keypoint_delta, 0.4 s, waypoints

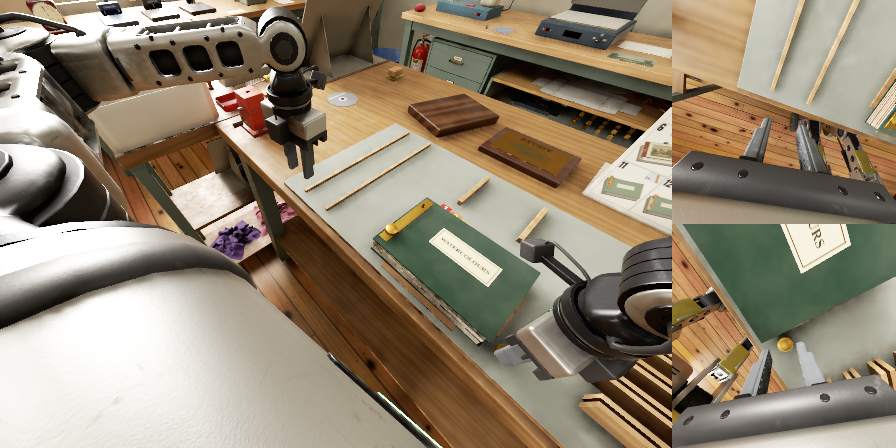R 256 376 70, 0 100 0, 90 0 43, 35. L -71 309 388, 0 100 0, 74 0 -67, 35. Base. Head 38 52. Camera 432, 0 79 62, 100 0 0

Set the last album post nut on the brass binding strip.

R503530499497499503497500503 L500500500 B500500500
